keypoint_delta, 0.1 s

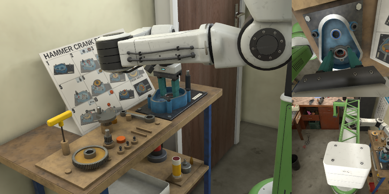R 57 467 1143, 5 100 6, -80 0 60, 46. Base. Camera 1376, -3 38 92, 100 7 0

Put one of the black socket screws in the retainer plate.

R500490499 B500500500
